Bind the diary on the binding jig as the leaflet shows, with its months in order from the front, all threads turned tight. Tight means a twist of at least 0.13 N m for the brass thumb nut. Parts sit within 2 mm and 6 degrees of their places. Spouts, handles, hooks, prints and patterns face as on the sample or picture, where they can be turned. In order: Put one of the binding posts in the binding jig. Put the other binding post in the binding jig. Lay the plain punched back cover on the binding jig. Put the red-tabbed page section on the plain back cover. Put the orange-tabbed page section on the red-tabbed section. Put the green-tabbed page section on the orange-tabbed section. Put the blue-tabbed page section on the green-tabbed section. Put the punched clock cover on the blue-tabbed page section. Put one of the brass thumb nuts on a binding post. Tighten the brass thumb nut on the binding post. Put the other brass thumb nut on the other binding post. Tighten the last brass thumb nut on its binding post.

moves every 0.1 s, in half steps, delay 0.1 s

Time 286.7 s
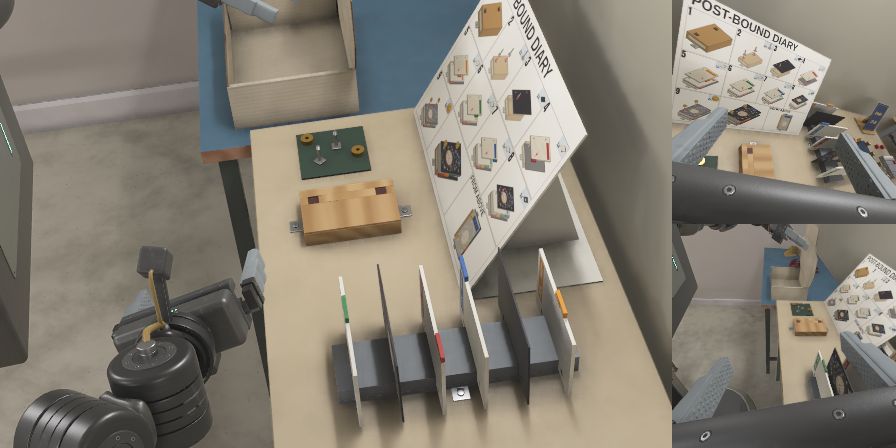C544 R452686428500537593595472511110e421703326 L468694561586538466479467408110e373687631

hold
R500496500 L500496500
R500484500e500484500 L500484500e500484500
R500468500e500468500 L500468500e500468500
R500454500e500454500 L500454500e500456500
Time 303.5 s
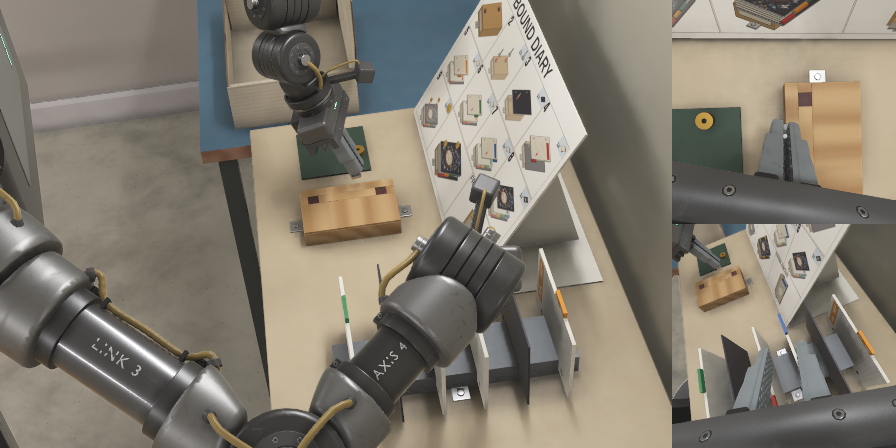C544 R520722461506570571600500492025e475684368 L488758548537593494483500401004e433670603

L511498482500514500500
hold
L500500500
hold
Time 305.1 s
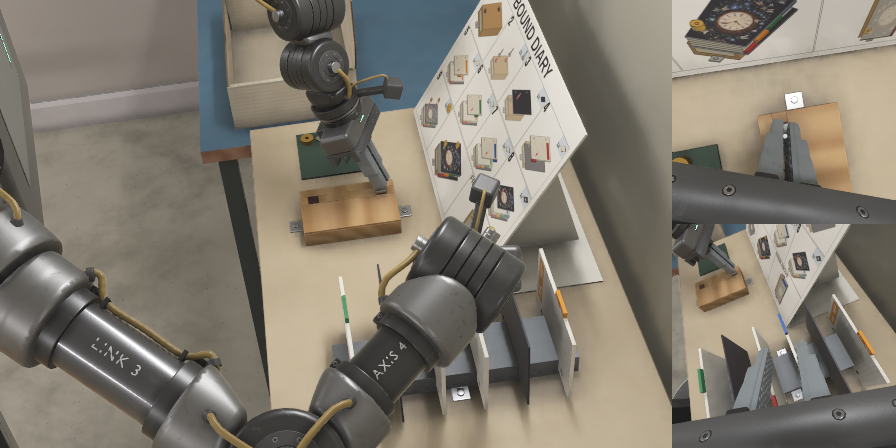C544 R520722461506570571600500492025e475684368 L496761543536593489472500404004e438671597

L500506500
L500504500
hold
hold
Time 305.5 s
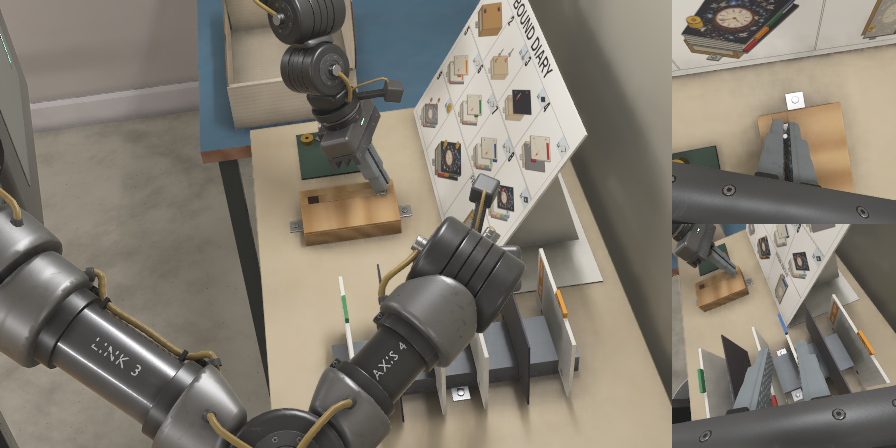C544 R520722461506570571600500492025e475684368 L496762543537592489472500404004e437672596

L500502500500500500516
hold
hold
hold
hold
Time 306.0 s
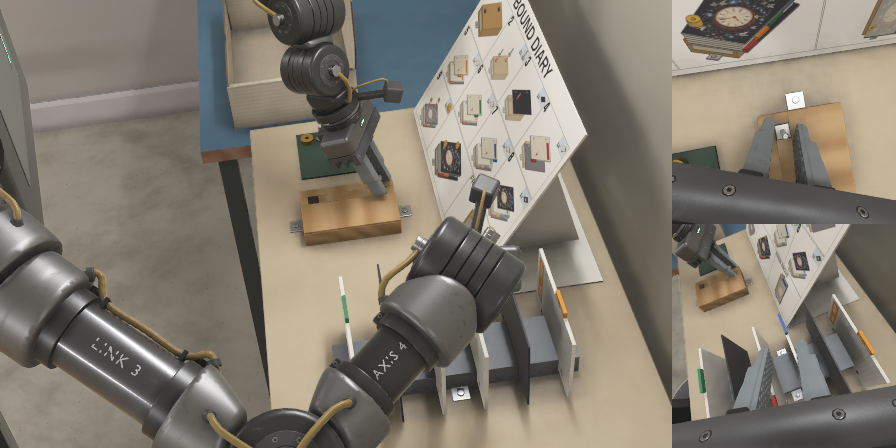C544 R520722461506570571600500492025e475684368 L496763543537592489472500404020e437672596

hold
L498492500500500500510
L500482500
L500468502
L500454502500498500500
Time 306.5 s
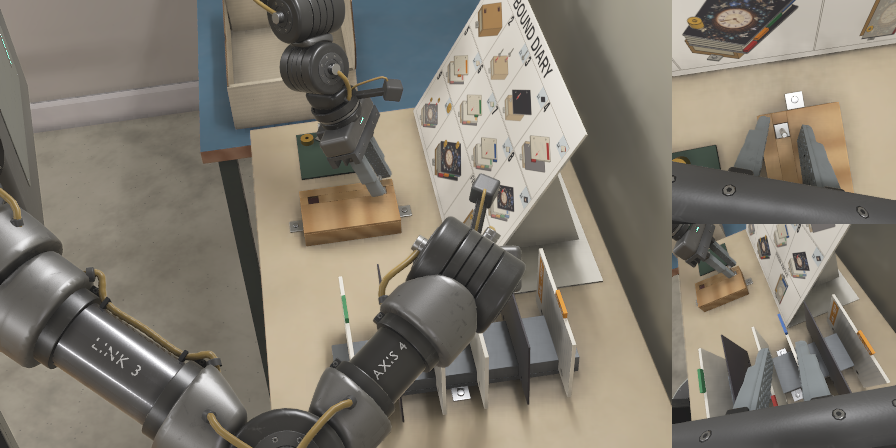C544 R520722461506570571600500492025e475684368 L496760543537592489472500404030e438670597

L493456513500494500500
L479468534500492500500
L462484560500490500500
L450494580500490500500
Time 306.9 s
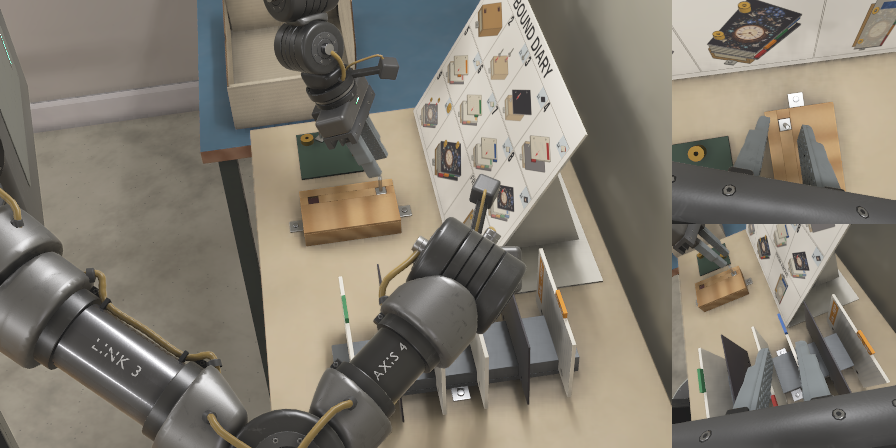C544 R520722461506570571600500492025e475684368 L493753547537592491476500403030e433666603

L444504589500490500500
L441510594500490500500e423496567
L438514596500490500500e418494563
L441516592500490498500e415496559
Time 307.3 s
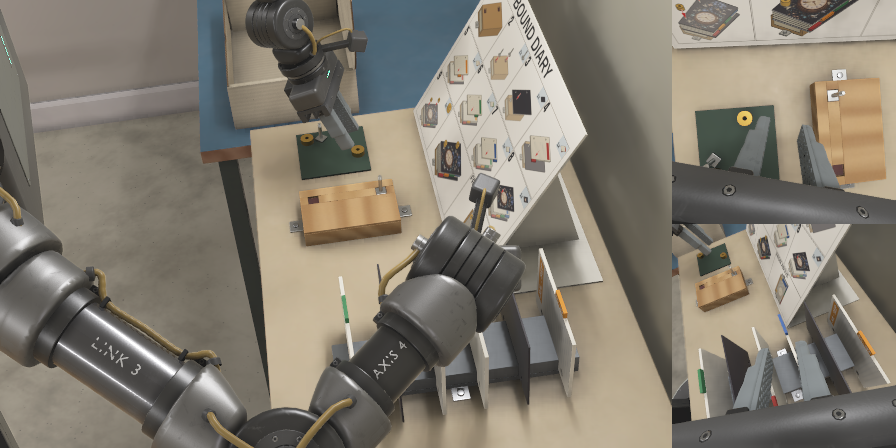C544 R520722461506570571600500492025e475684368 L482754565538592494483500401030e418665617

L447516584500490498500
L455514571500492500500
L469508550
L486504523
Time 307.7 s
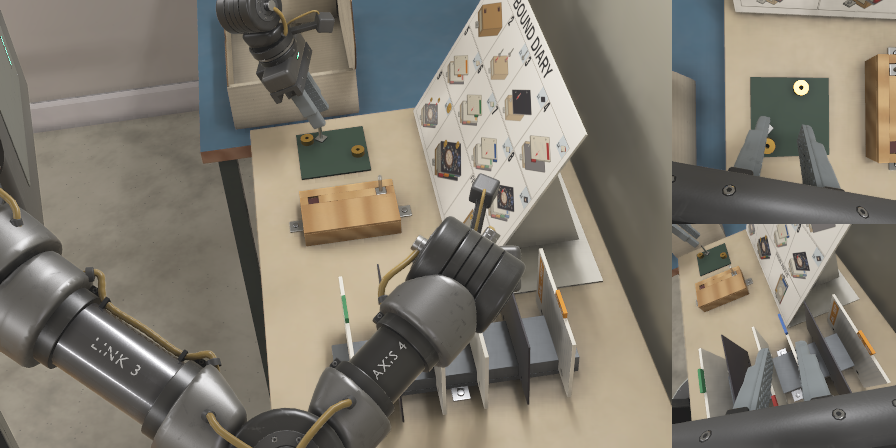C544 R520722461506570571600500492025e475684368 L472757581539592496489500401030e404665625

hold
hold
hold
L504514499
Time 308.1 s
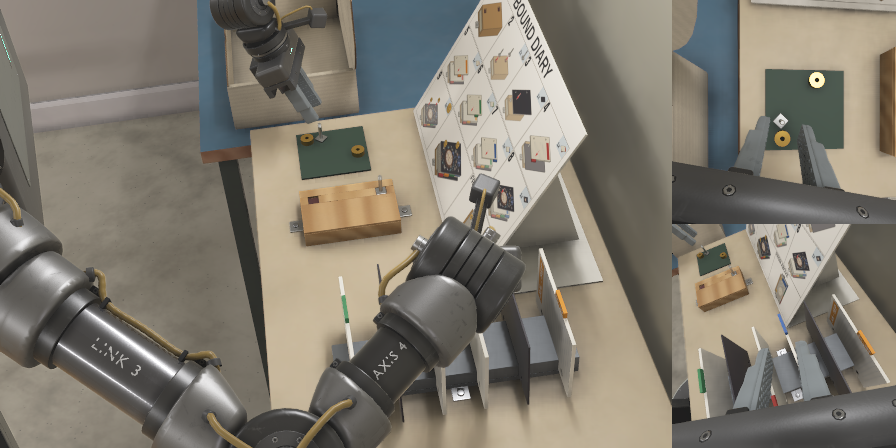C544 R520722461506570571600500492025e475684368 L471757583539592496489500401030e404665625

L508530500
L511540499
L511538499
L507530498
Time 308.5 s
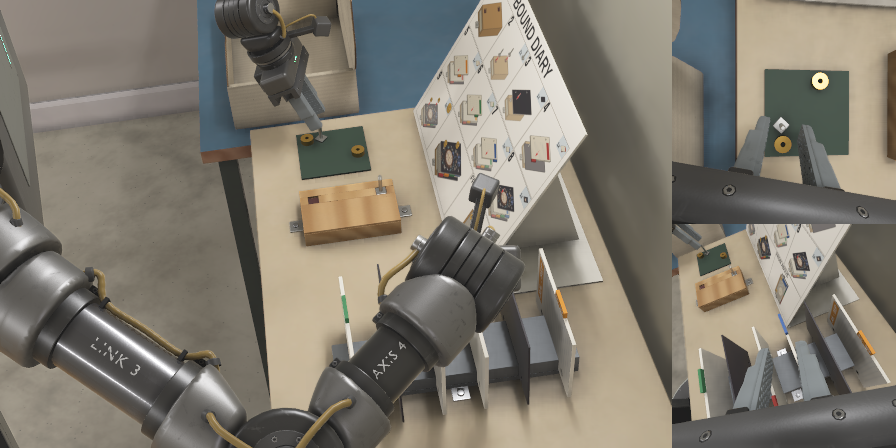C544 R520722461506570571600500492025e475684368 L472762583539592496489500401030e405668624

L502520500
L500512500
hold
L500504500
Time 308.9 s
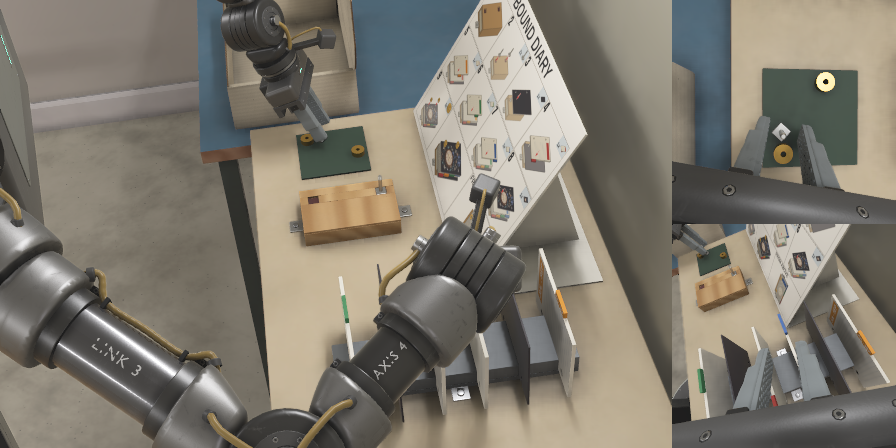C544 R520722461506570571600500492025e475684368 L473767583539592496489500401030e406671622

hold
L498500500500500500470
hold
hold
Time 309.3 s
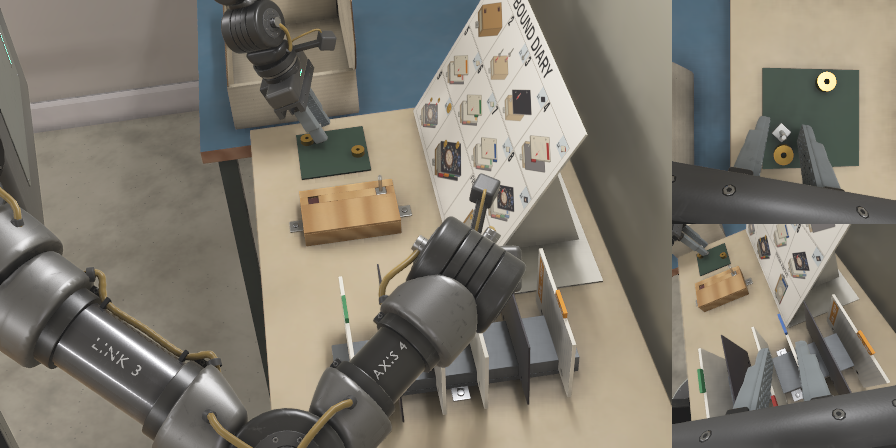C544 R520722461506570571600500492025e475684368 L473767583539592496489500401030e406671622

L500500500
hold
hold
hold
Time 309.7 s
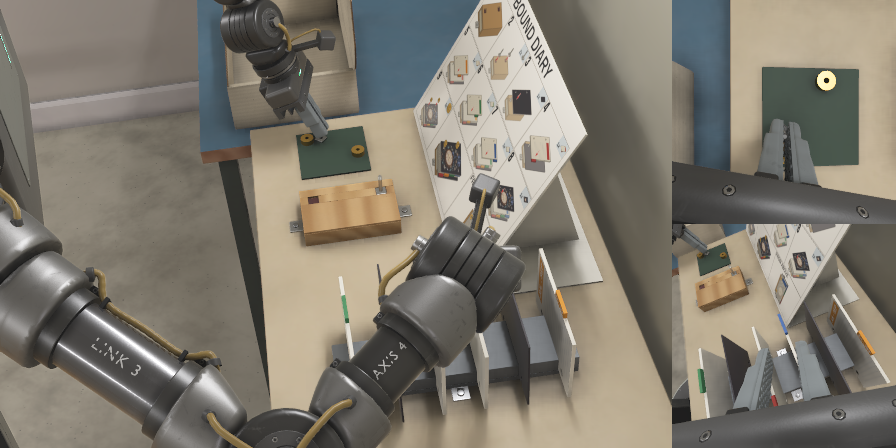C544 R520722461506570571600500492025e475684368 L473767583539592496489500401004e406671622

hold
L500490500
L500480498500498500500
L498474483500492500500
L494476466500484500500
L495480449500476500500
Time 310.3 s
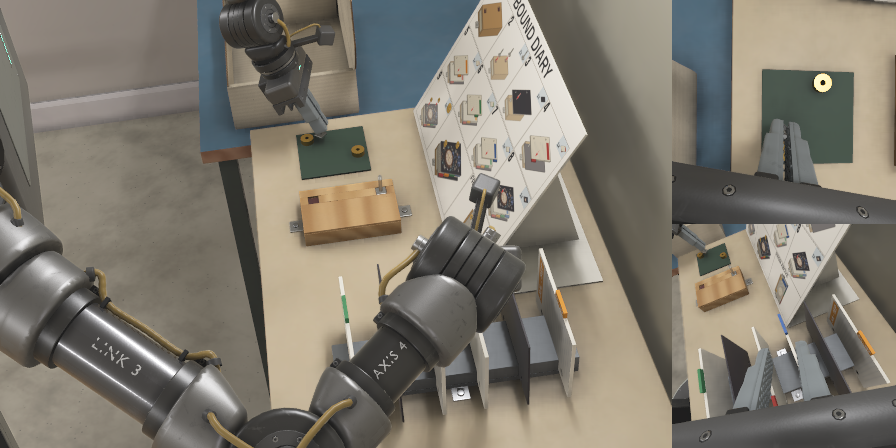C544 R520722461506570571600500492025e475684368 L473764582539592497491500400004e406669623

L493484440500468500500e554502468
L489488431500466500500e569502456
L488490425502464500500e583508441
L487490420502464500500
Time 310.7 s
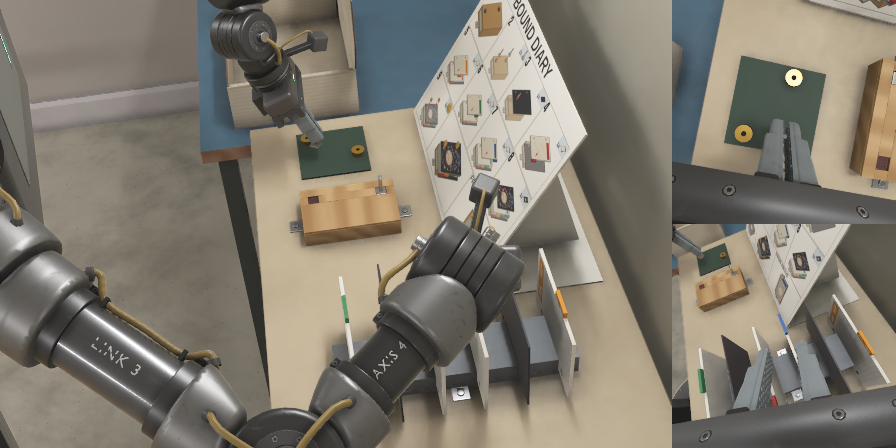C544 R520722461506570571600500492025e475684368 L471760568539592505514500401004e420670614

L487488420500464500500
L487490420500464502500e602490400
L487492420500464500500e609470381
L488494427502464500500e603458374
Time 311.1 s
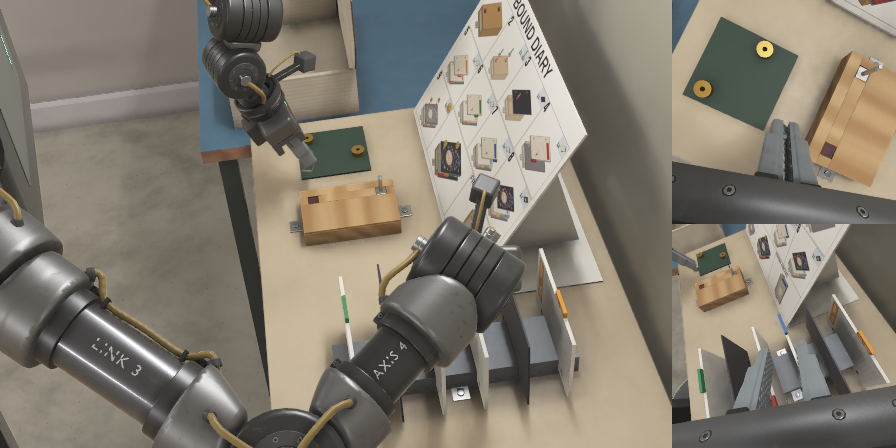C544 R520722461506570571600500492025e475684368 L468758552536592514538499408004e440669595

L488496433502464500500e587458372
L490498444501468502500e564464388
L491500456500476500500e541474412
L494500476e522482448
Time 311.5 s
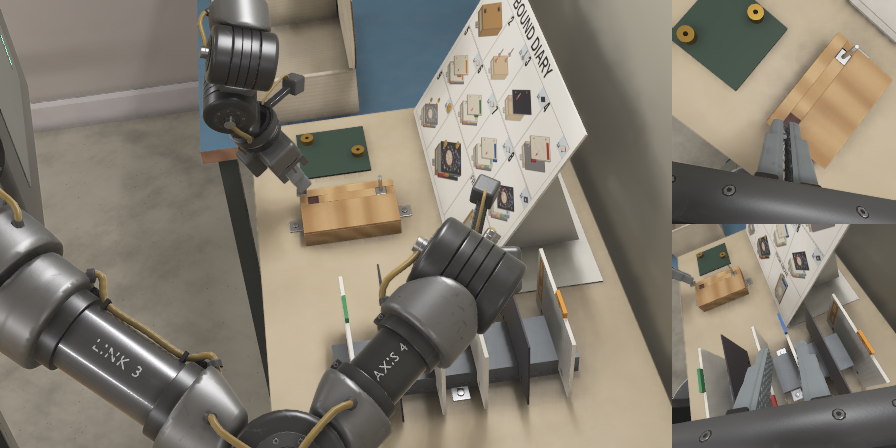C544 R520722461506570571600500492025e475683368 L466757539532592523558500418004e453662572

Le507492481
hold
L500500500500500502500
hold
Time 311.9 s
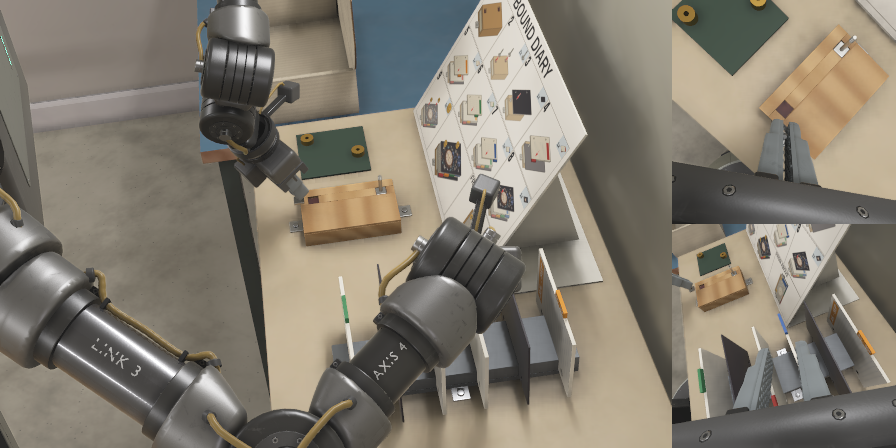C544 R520722461506570571600500492025e475684368 L466758537531592524560500420004e454661570

hold
hold
L508502508
L517502515e498488508
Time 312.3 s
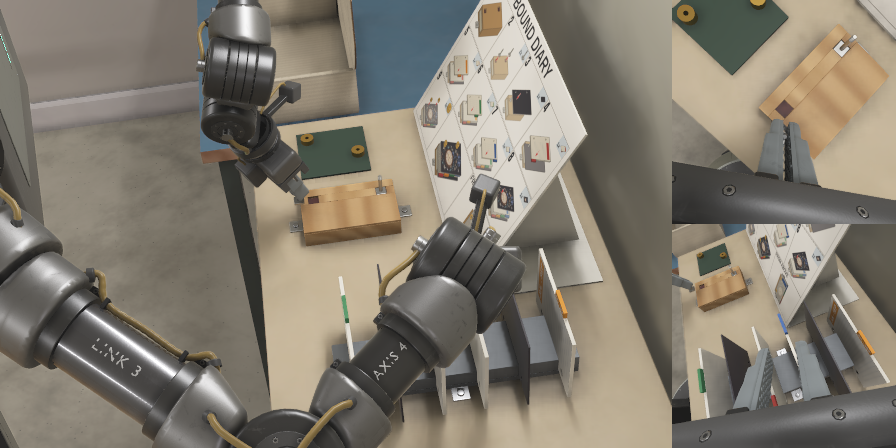C544 R520722461506570571600500492025e475684368 L466758537531592524560500420004e454661571

L522504518e499482512
L521506516e500482508
L514508510
L509508506
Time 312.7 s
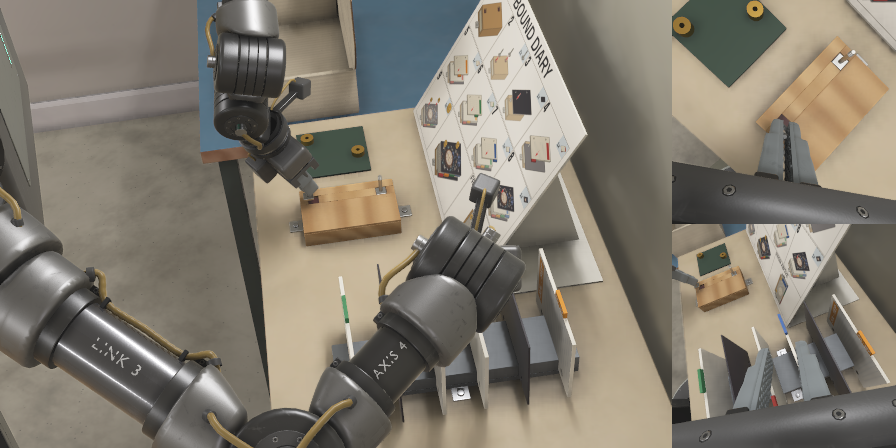C544 R520722461506570571600500492025e475683368 L470758540531592524560501420004e454658572

L503508503
L501508502
L500508500
L500508500
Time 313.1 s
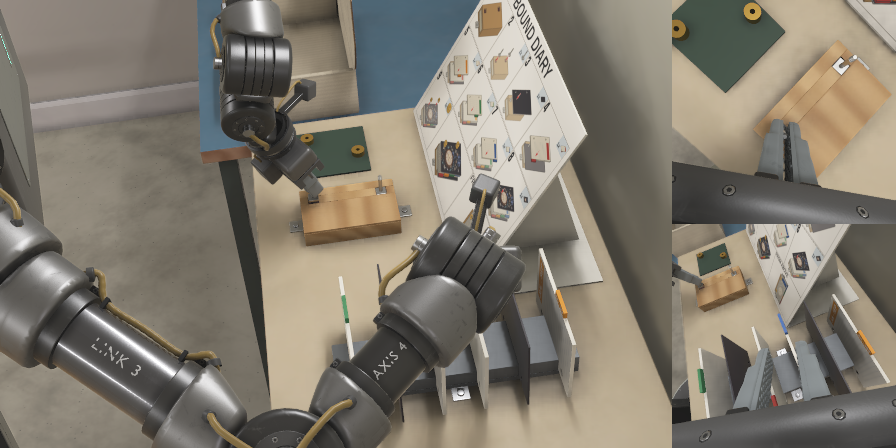C544 R520722461506570571600500492025e475684368 L471760541531592524560500420004e454659573

L498508500
L498508500
hold
hold
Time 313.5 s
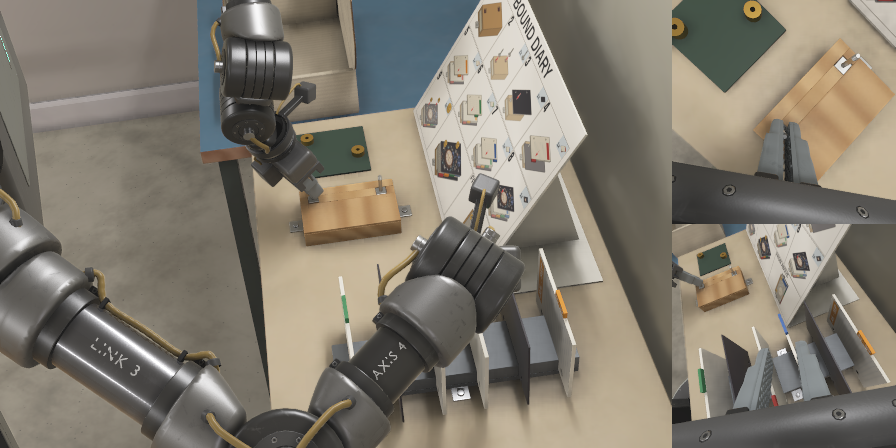C544 R520722461506570571600500492025e475683368 L471761541531592524560501420004e454660572

hold
L500500500
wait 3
R512510501500496500500 L500500500500500500516
R526520503502492500500 L500498500500500500528
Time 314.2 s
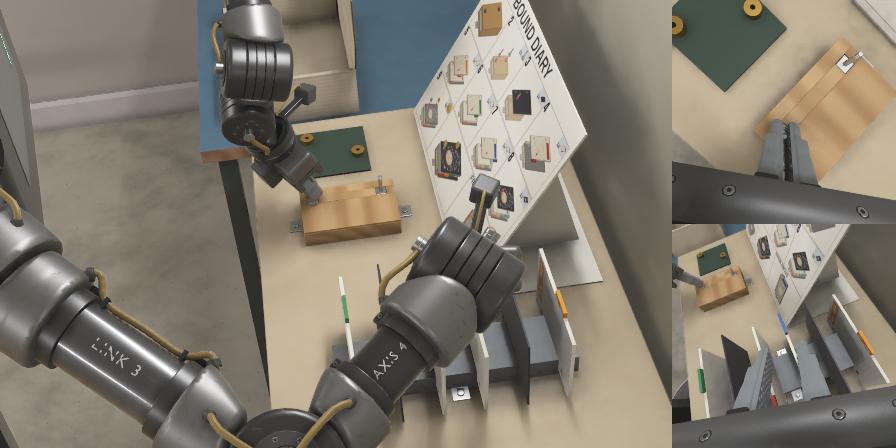C544 R520722461506570571600500492025e475684368 L471762541531592524560500420004e454661573

R540530504501488502500 L502490500
R546534506501484502500 L502478500
R548534506501484502500e537474551 L502462500500508498500
R544534505501484502500e537468555 L502454499499518498500
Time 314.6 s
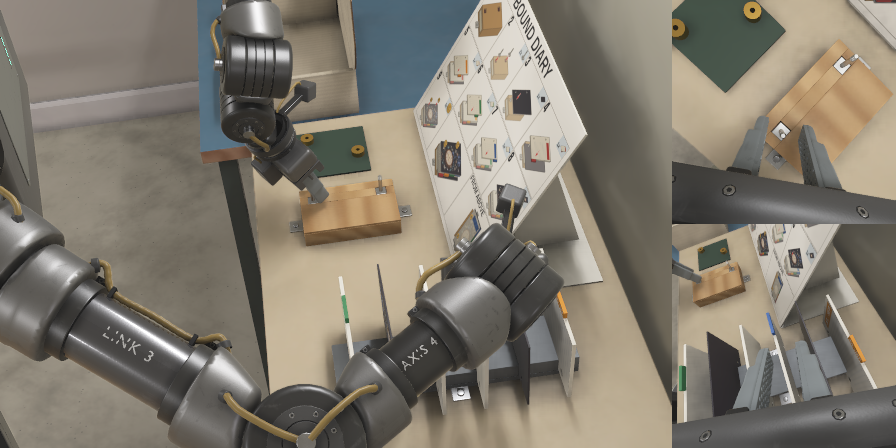C544 R527727462499569572600501500025e479683375 L471760541531592524560501420032e454659573

R540530504502486500500e536466555 L504454501499528498500
R532524504502490500500e530470551 L505462503500534498500
R520514501e517482529 L506470508500538498500
L508476510499540498500
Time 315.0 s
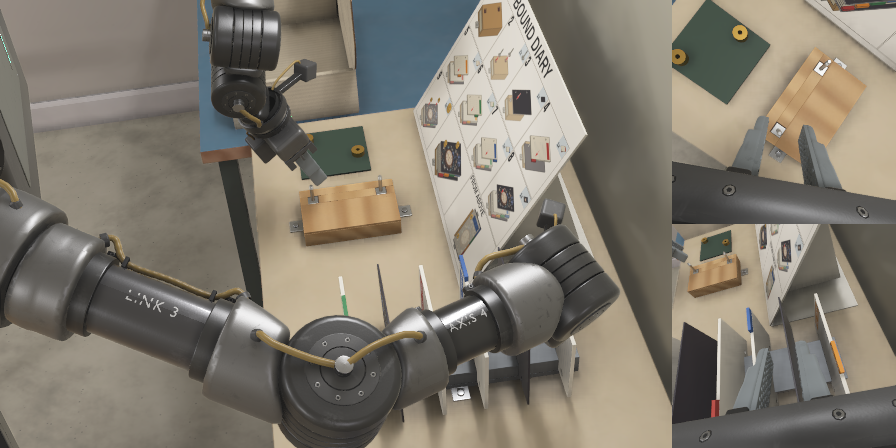C544 R536734463490568573599503511025e487675388 L472750541537592517543500410032e451650580

L507482512499540498500
L509484513499540498500
R500500500 L509486515500540498500
L511488515501540496500
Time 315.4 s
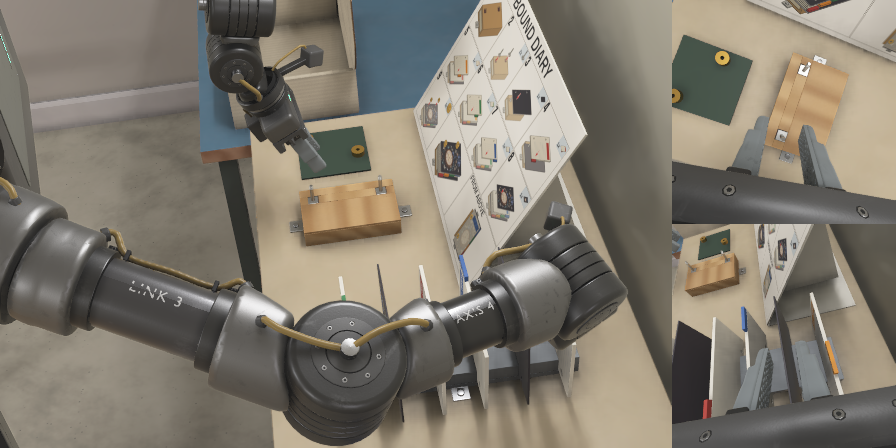C544 R536734463491568573599502510025e487675387 L473746544541591505516499401032e444649594

L511490515499540496500
L509492515499540498500
L508494517499540498500e451498553
L508494517499542498500
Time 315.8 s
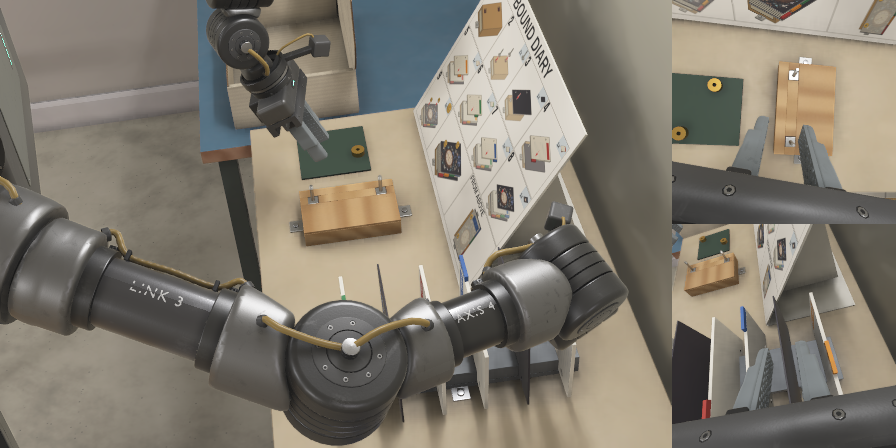C544 R536734463491568573599502510025e487675388 L475745546543590495492499400032e436649603

L509494515501540496500
L507494514501540496500
R500500500 L507494514499540498500
L507494514499542498500
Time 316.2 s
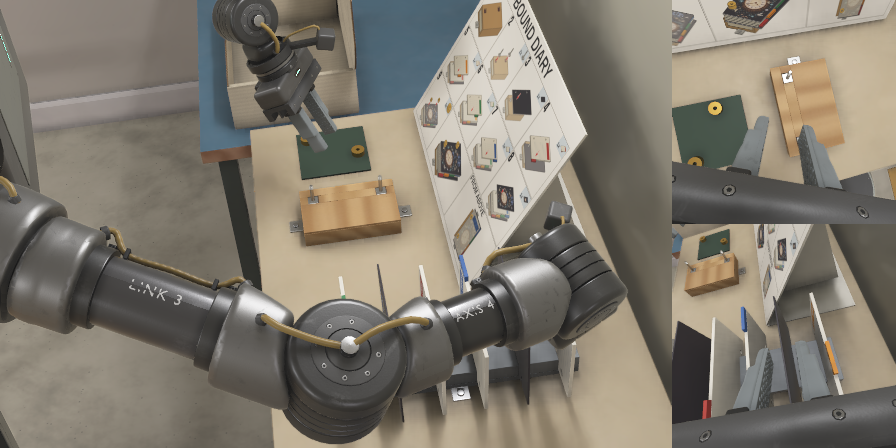C544 R536734463491568573599502510025e487675388 L477744550541589482461499408032e426649613

L507496512499540498500
L505496512501540496500
L504498509500532498500
L502498507500526498500
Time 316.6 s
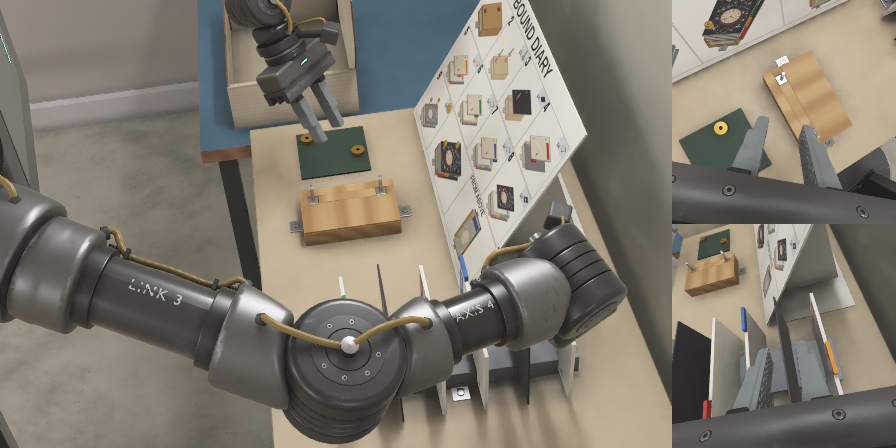C544 R536734463491568573599502510025e487675388 L478743552536589471437500422032e422648616

hold
hold
L500500500500500500500
hold
hold
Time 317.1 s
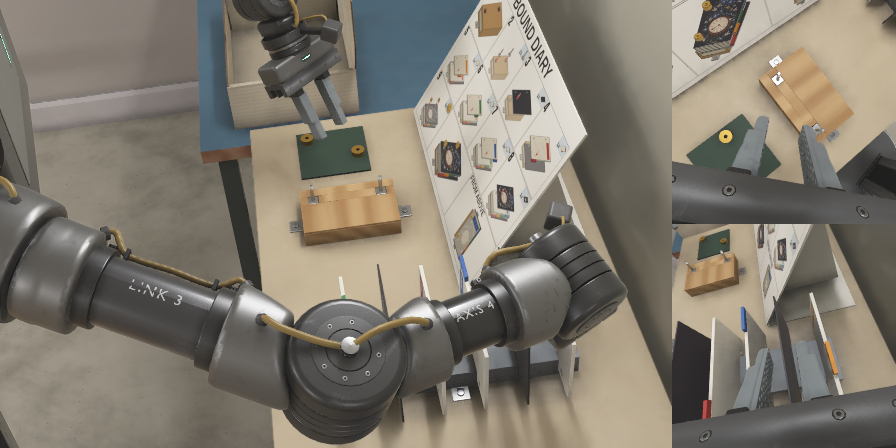C544 R536734463491568573599502510025e487675388 L479743553534588468431500428032e421648617

R498518500
R498536500
R496548499
R498548500
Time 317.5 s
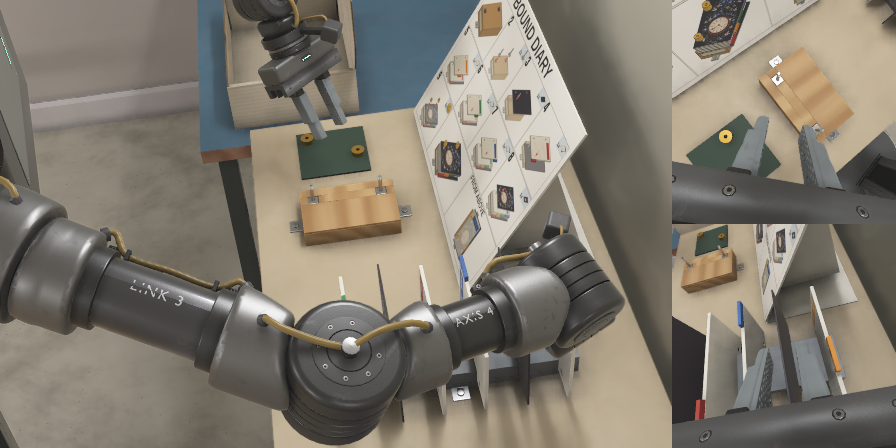C544 R536739463491568573599503510025e487676388 L479743553534588468431500428032e421648617

R500538500
R500528502
R500518500
R500512500
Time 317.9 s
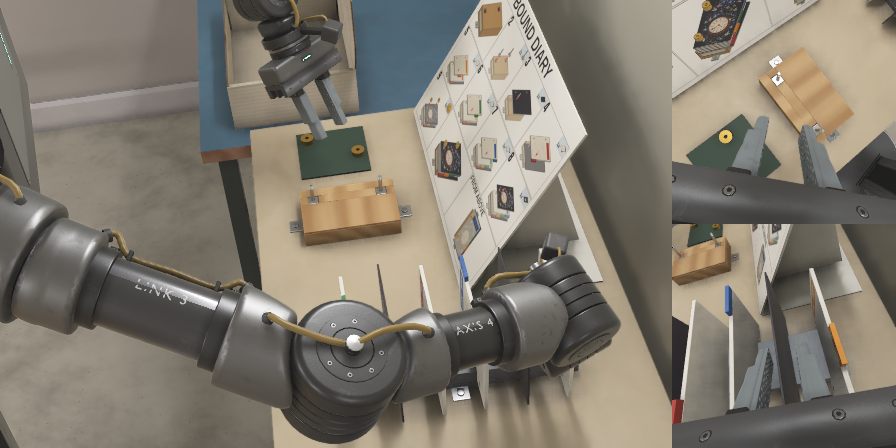C544 R536747463491568573599503510025e486680392 L479743553534588468431500428032e421648617

hold
hold
hold
R498500500500500500475
hold
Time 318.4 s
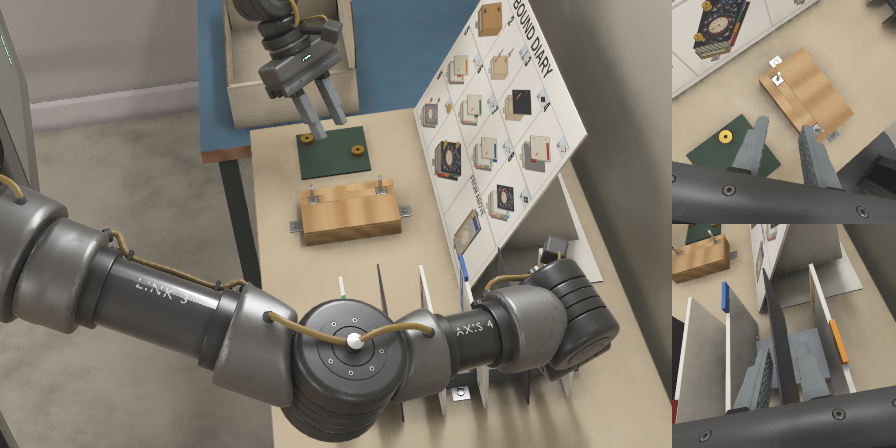C544 R536747463491568573599502510025e486680392 L479743553534588468431500428032e421648617

hold
hold
hold
hold
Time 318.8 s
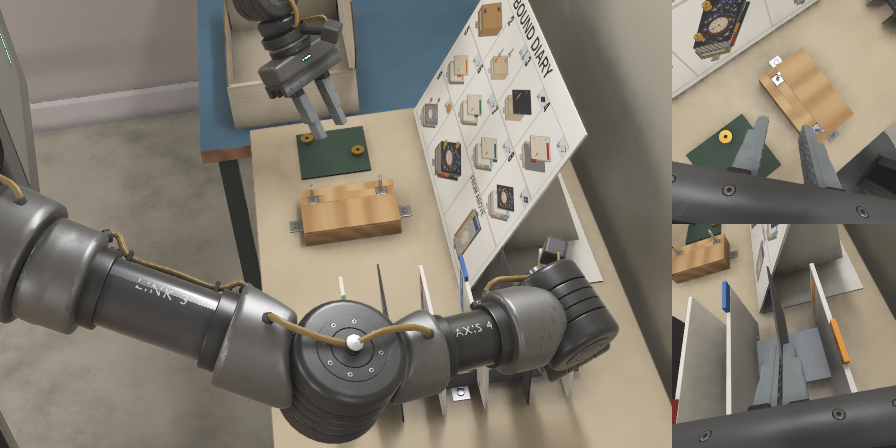C544 R536747463491568573599502510001e486680392 L479743553534588468431500428032e421648617

R500498500
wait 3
R500488500
R500470500
R500442500
R499422498
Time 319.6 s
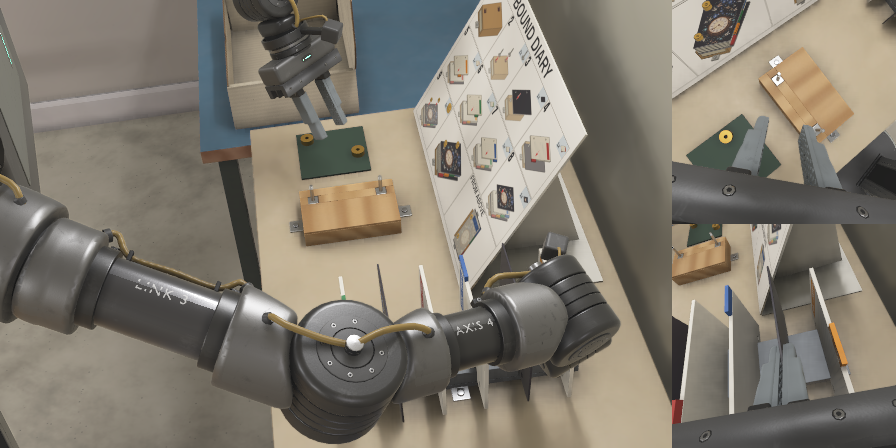C544 R536745463491568573599502510001e486679391 L479743553534588468431500428032e421648617

R496408493503504505500
R491404487508510510500
R487408488514518516500
R481416495517524521500
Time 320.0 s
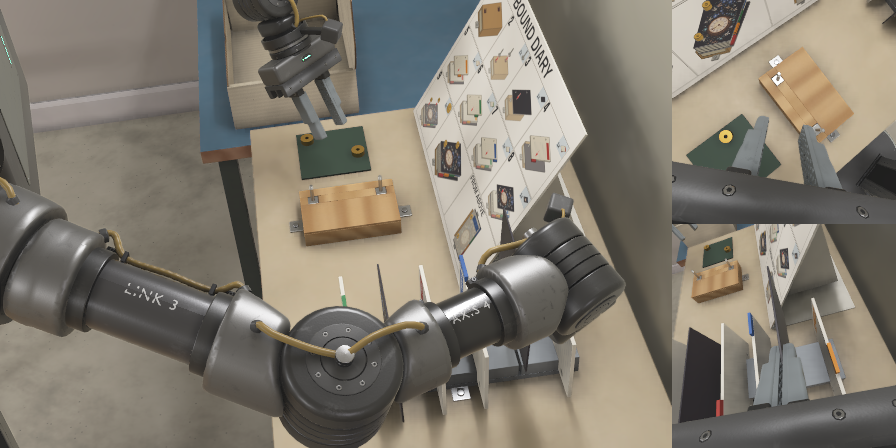C544 R535728462491566574600505507001e486673383 L479743553534588468431500428032e421648617

R473432510519526523500
R463446524521526524500
R456468536521526524500
R452482541519526523500
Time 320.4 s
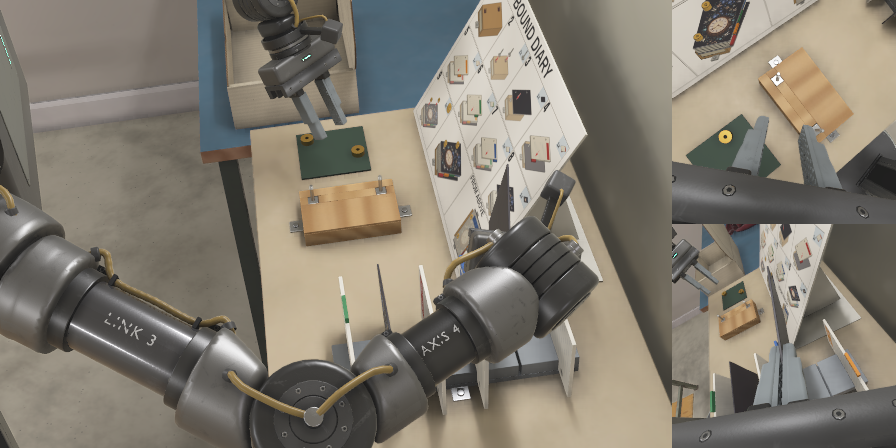C544 R529712464497554584597522489001e478680371 L479743553534588468431500428032e421648617

R446496548519526523500
R441504551519526521500e451576489
R440514555521526522500
R437518558521526524500
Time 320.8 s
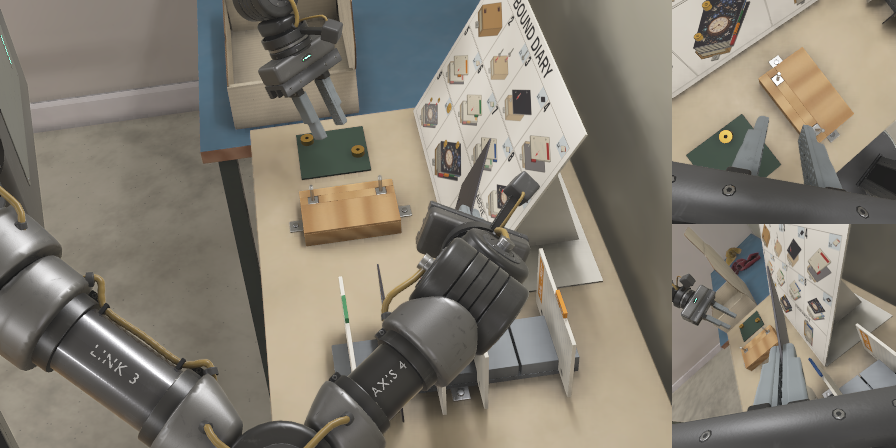C544 R518712474505543590589539476001e469694369 L479743553534588468431500428032e421648617

R437522560519526523500
R436526562519526523500
R439530561519526521500
R436532562519526521500
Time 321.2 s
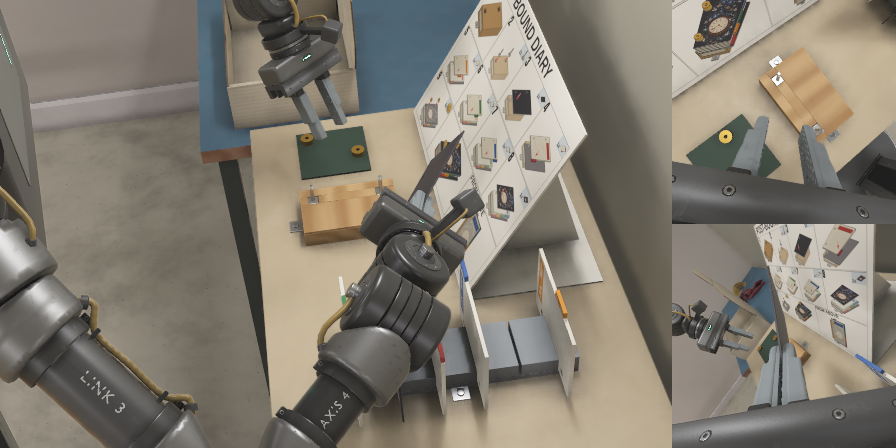C544 R505717486516533593575557467001e458709372 L479743553534588468431500428032e421648617

R437534560519528521500
R439536561519528523500
R441538559519526523500
R443540560519526521500
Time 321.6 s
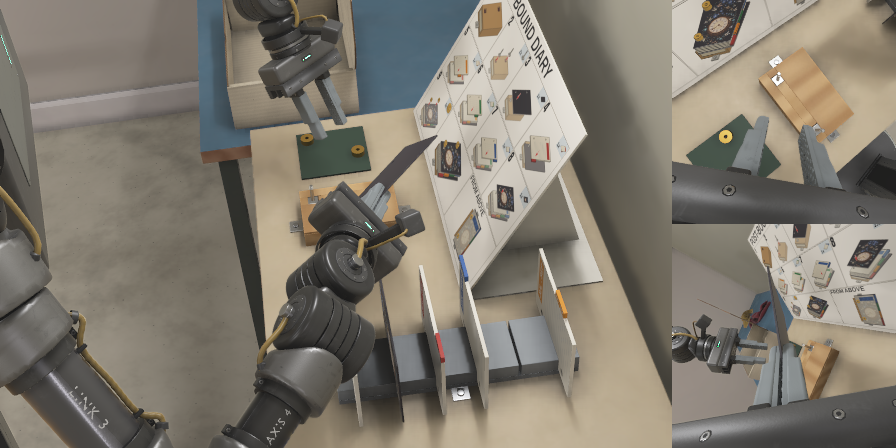C544 R495723497528525593560570463001e446722379 L479743553534588468431500428032e421648617

R448542557519526521500
R453544554519526523500
R457546553519526523500
R462548550519528521500
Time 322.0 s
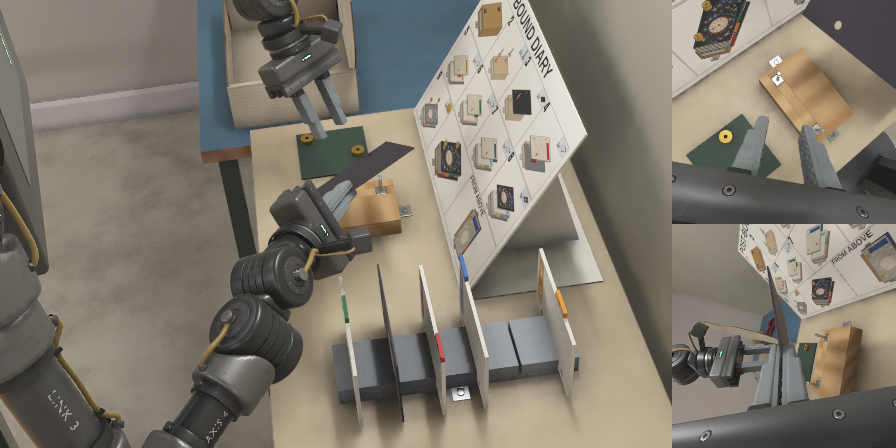C544 R484731508541519589541584464001e426735392 L479743553534588468431500428032e421648617

R472548546519528521500
R481548541517526521500
R493550535519526523500
R503548528517526523500 L500500500
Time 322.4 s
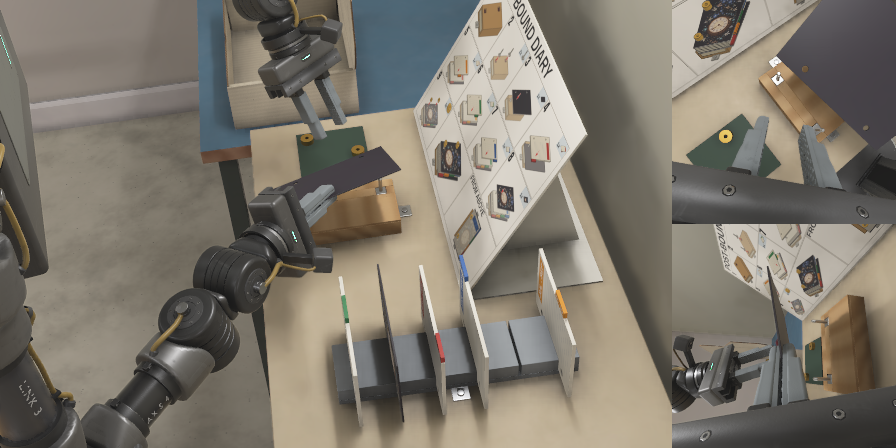C544 R478742519556515582519594470001e402742411 L479743553534588468431500428032e421648617

R512542518516522519500
R518532509511516513500
R514520503506510508500
hold
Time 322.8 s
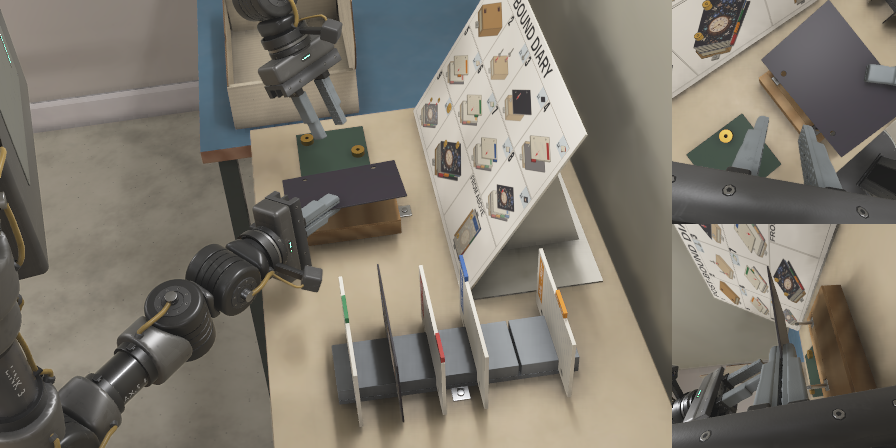C544 R480750522564514575504597478001e397742419 L479743553534588468431500428032e421648617

hold
hold
R500504500
R500510502
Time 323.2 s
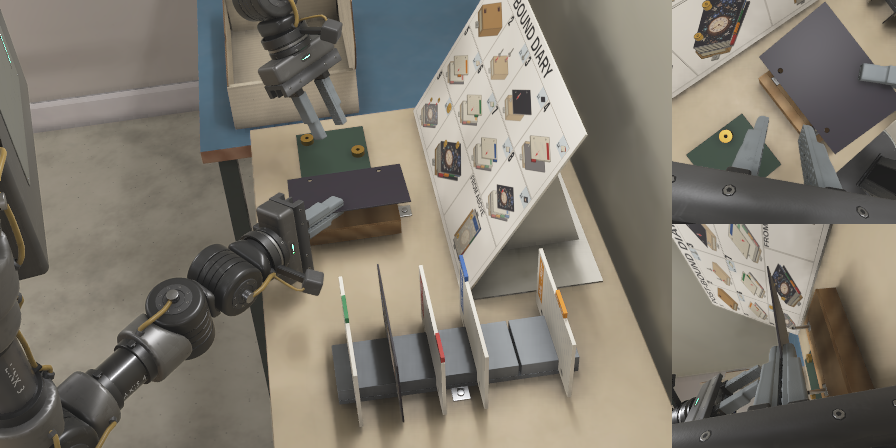C544 R480751522566514574503598479001e397741420 L479743553534588468431500428032e421648617

R500514502500502500500
R500514500
R500516500
R500518500
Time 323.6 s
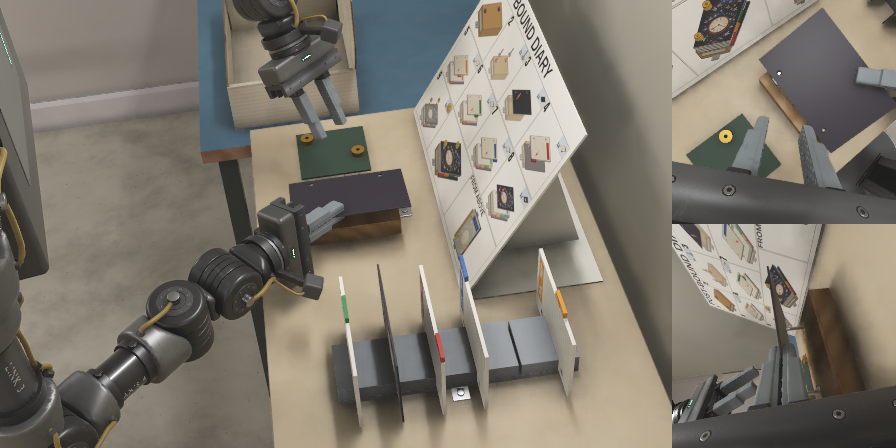C544 R481754522566515574502598479001e397741421 L479743553534588468431500428032e421648617

R500518500
R500518500
R500518500
R500518500
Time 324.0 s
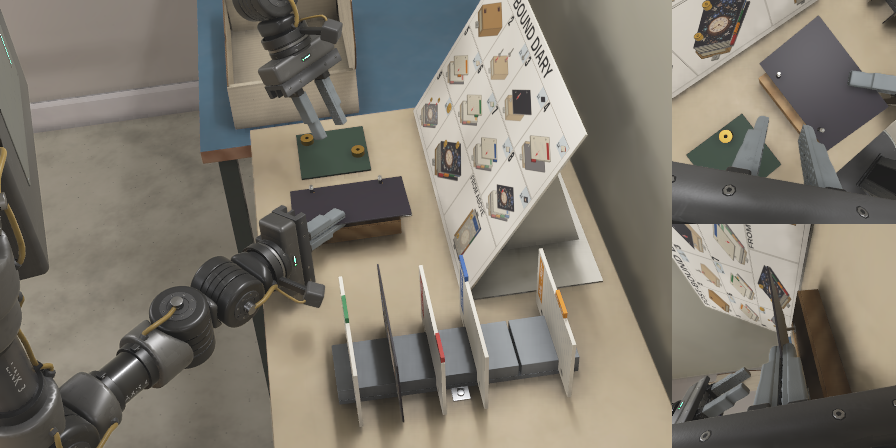C544 R481757522566514574502598479001e397741421 L479743553534588468431500428032e421648617

R500512500
hold
hold
R500500500500500500540
R500500500500500500540
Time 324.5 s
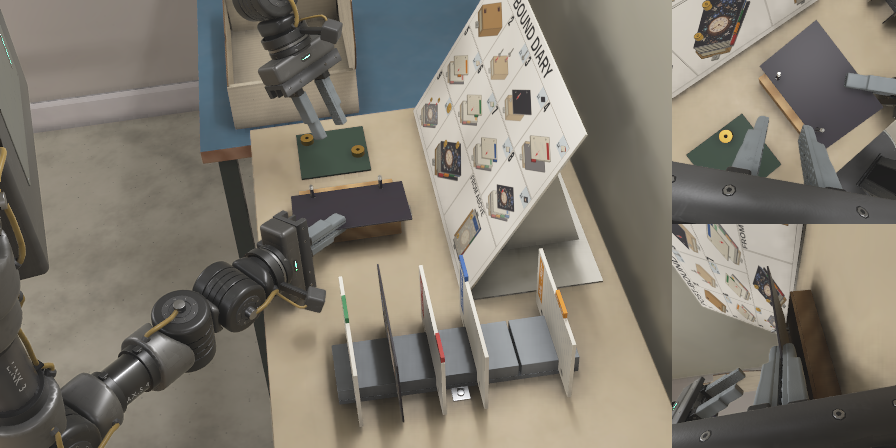C544 R481759523566514574502598479001e397741421 L479743553534588468431500428032e421648617

R500500500500500500540
R498500500500500500531
hold
hold
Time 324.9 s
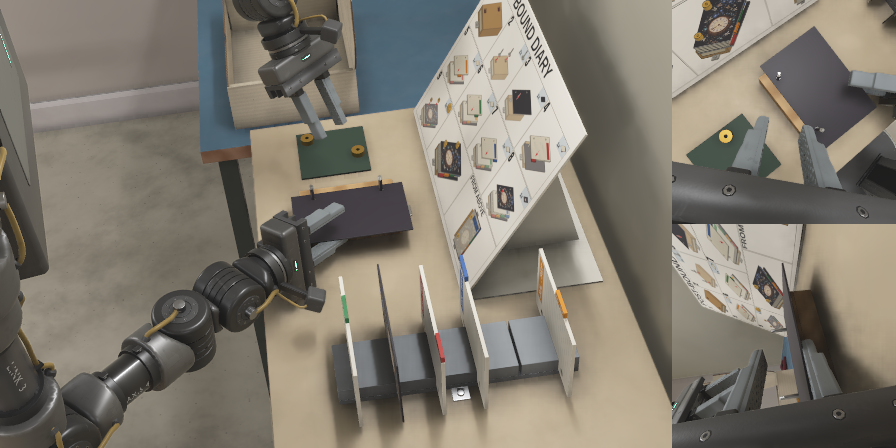C544 R481759523566515574502598479041e397741421 L479743553534588468431500428032e421648617

R500500498
hold
R500500498
R501500488
